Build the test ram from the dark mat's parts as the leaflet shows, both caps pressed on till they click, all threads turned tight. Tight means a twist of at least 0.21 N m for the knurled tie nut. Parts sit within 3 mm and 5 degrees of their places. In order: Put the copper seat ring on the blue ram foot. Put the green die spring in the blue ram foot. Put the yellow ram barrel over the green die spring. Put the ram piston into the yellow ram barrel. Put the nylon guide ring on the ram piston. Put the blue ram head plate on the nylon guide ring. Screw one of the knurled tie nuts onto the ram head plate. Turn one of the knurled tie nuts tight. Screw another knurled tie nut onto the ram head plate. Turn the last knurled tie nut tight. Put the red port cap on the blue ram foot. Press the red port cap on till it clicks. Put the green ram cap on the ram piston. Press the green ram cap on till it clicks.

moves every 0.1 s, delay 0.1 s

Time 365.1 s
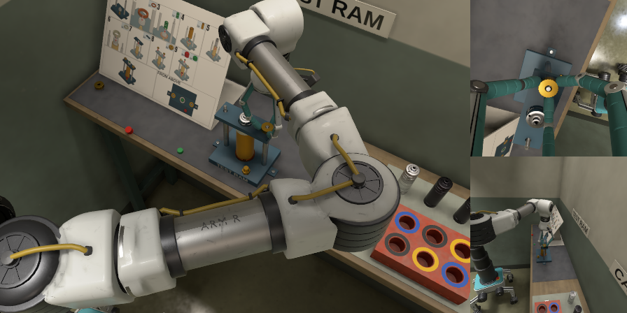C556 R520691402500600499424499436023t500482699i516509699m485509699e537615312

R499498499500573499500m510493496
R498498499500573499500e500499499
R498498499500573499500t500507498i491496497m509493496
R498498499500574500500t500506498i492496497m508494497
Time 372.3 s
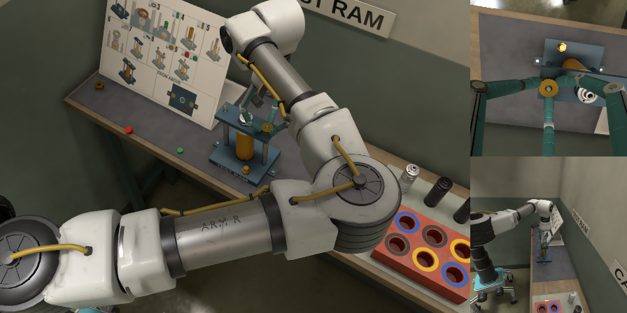C556 R521692402499600500446499584021t500483698i515509699m486508699e537615312

R498498498500536500500
R498498499500536500500
R498498499500536500500
R497498499499536500500
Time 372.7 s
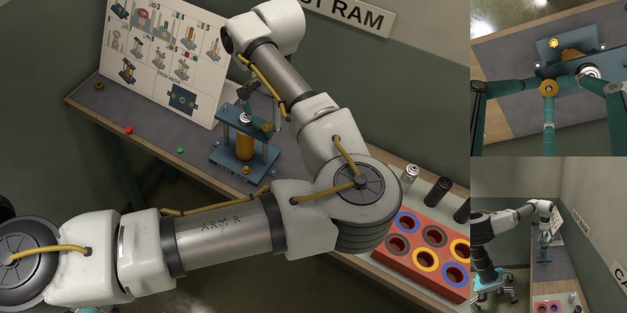C556 R521692402499600500484499599021t500483698i515509699m486509699e537614311

R497498499500536500500
R497498499500536500500e500498499
R497498499500536500500
R497497499500536500500
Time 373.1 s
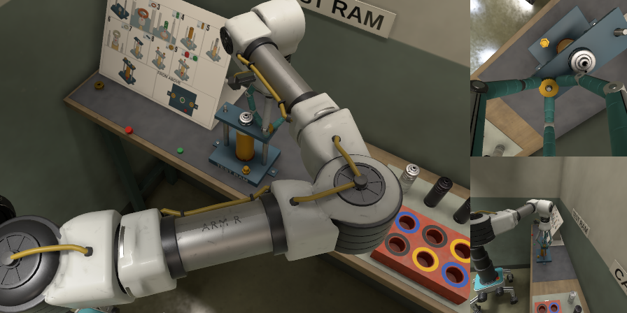C556 R521692402499600500525500597021t500483698i516508699m487509699e537615311

R497498499500536500500i466482484m531479484
R497498499500537500500
R497498499500533500500i465484483m529477484
R498498499500499500500
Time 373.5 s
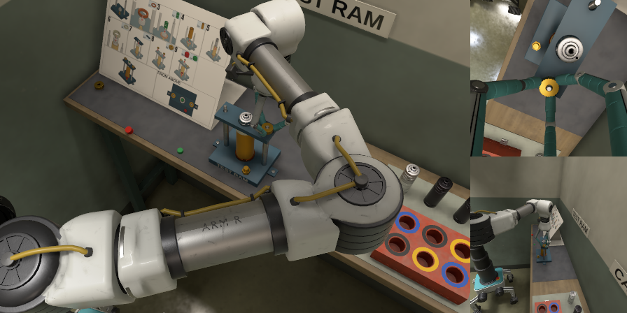C556 R521692402500600500562500579021t500483698i517507699m488511699e537614311

Ri464486483m528475484
hold
Rt500523492i466486485m529475484
hold
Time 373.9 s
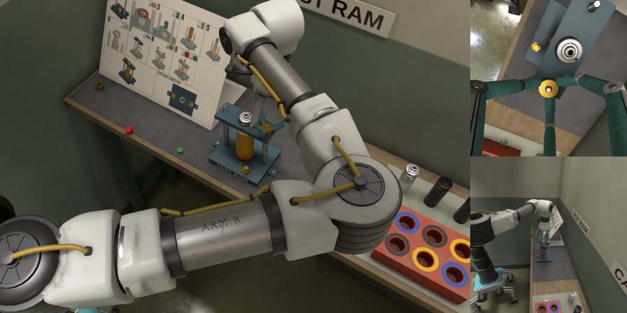C556 R521692402500600500557500582021t500483698i515507699m486510699e537615311

Rt500524491i465485483m531474482
R499498499500508500500
R499498499500519500500
R499498498500529500500t500526491i466482483m532473482e500498499
R499498498500534500500
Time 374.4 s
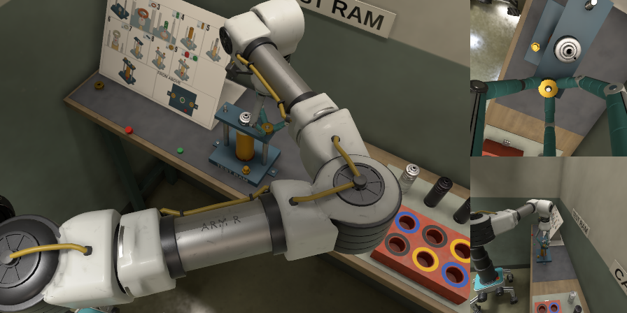C556 R521692402500600500563500578021t500483698i513510698m487510699e537615311

R499498498500530500500t500526490i464483483m530470482
R498498499500495500500i463485482m526469482
Ri462487482m525467482
R498498499
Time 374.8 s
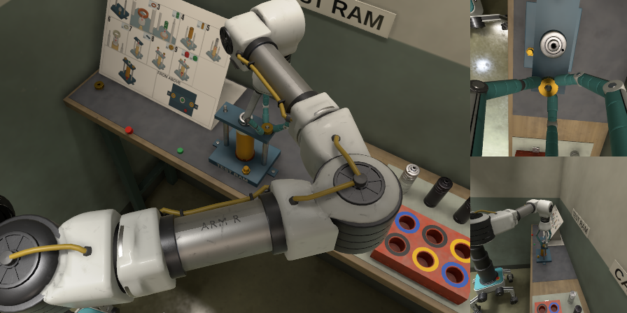C556 R521692402500600500582500557021t500482698i516506698m490512699e537614311

hold
Ri464486483m527468481
R499498498500501500500
R498498498500504500500i465485484m527467482
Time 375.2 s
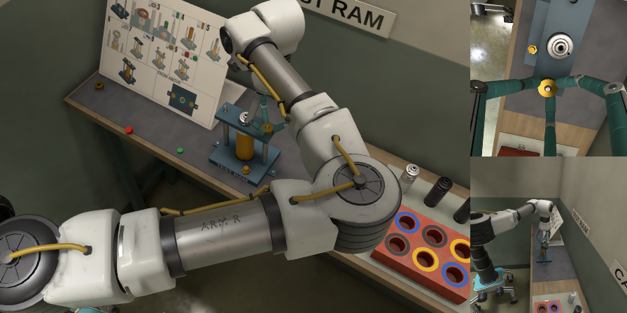C556 R521692403500600500573500568021t500482698i514508698m488510699e537615311

R498498498500508500500
R498498498500511499500
R497498498500512499500i466486484m526466481
R497498499500513500500t500525490i465485483m531476482
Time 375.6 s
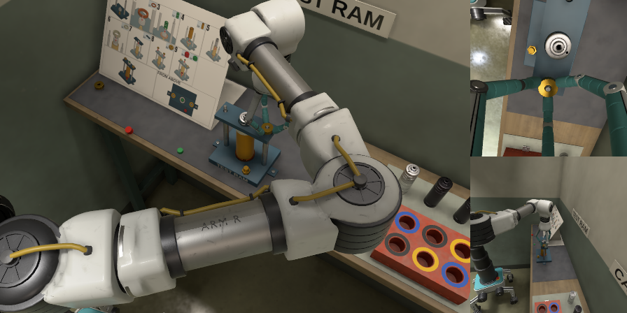C556 R521692402500600500577500563021t500483698i514509698m484504699e537615311

R499498500500512500500i466483483m529496489
R503499498500511500500t500516495i473482487m520506495
R504498496500508499500t500513496i479484490m518509497
R504499496500506499500t500510497i482485492m515510498
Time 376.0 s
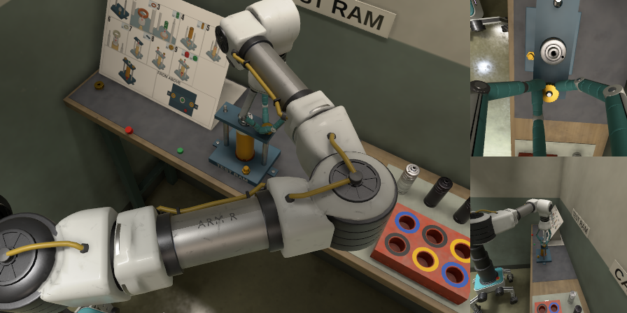C556 R519692403499600500585500553015t500489696i510511698m493486692e537615312

R504499497500505499500t500508498i484488493m512511499
R504499497500504500500t500505498i487490494m509513500
R504499497500504500500t500504499i489492495m506514501
R504499497499507500500t500502499i491494496m504515502
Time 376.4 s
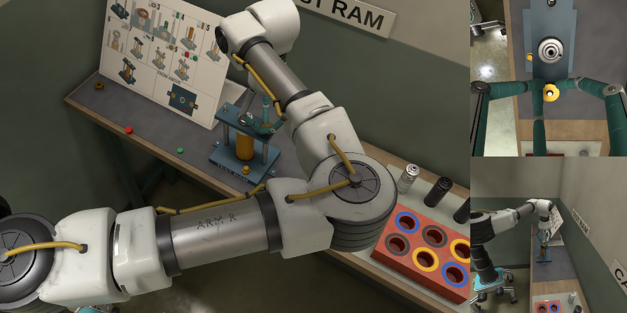C556 R519691403500600501588500547016t500488697i512510698m492487693e537615312

R504499497499509499500t500502500m504515503
R504499498500511499500t500503499i489494496m505514503
R503500498500512499500t500506498i486492494m508513501
R503500498500512499500t500506498m508513501
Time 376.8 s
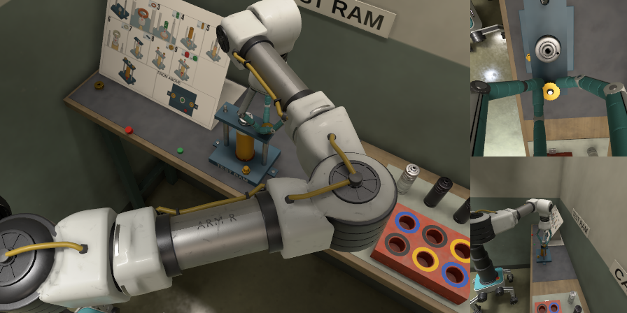C556 R519691403500600500592500539017t500487697i514509699m492487693e537615312

R503500498500512499500t500507498i484493494m510512501
R503500498500512499500e500498499
R503500498500513500500t500508498i482494494m510511501
R503500498500513500500t500507498i482495495
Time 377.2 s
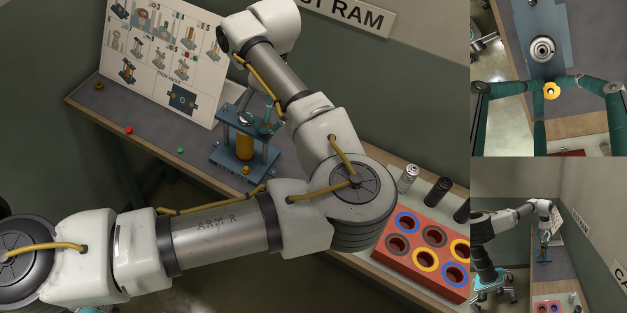C556 R519691402500600500596500527017t500487697i515508699m492488693e537615312

R503500499500513500500t500506499i483497495m509511501
R503500499500512499500t500504499i484498496m507511502
R503500499500512499500t500502499i486500496m505512502
R503501499500513499500t501500500i488501497m503513503
